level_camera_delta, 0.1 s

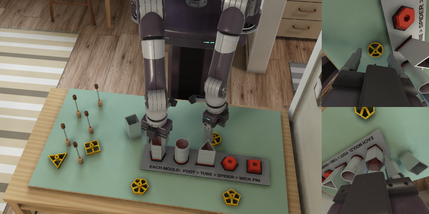R -15 1061 745, 0 100 0, -89 0 45, 49. L 202 1097 820, 9 99 -8, -62 0 -78, 77. Base. Camera 2018, 0 76 65, 100 0 0

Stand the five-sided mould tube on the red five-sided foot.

R499502500500500500490 L500500500500500500500 B500500500
